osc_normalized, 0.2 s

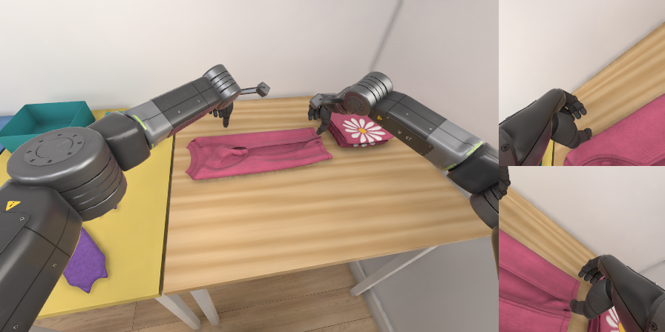R 678 -336 73, 17 0 -98, 98 0 17, 47, tips 15 16 124, 21 78 126, 4 78 125, -12 79 122, -28 80 109. L 744 -58 73, 17 0 -99, -99 0 -17, 27, tips 15 -26 125, 21 -68 125, 4 -68 125, -12 -69 122, -28 -70 109. Base. Camera 166 -18 477, 66 -14 -73, -18 -98 3

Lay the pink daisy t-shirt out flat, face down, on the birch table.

[0.000, 0.000, 0.000, 0.000, 0.000, 0.000, 0.03, 0.000, 0.000, 0.000, 0.000, 0.000, 0.000, 0.000, 0.000, 0.000, 0.000, 0.000, 0.000, 0.000, 0.000, 0.000, -0.036, -0.016, -0.006, 0.002, 0.009, -0.042, 0.36, 0.000, 0.006, 0.000, 0.000, -0.012, 0.000, 0.000, -0.012, 0.000, 0.000, -0.014, 0.000, 0.000, -0.013, 0.000, 0.000, 0.000, 0.000]
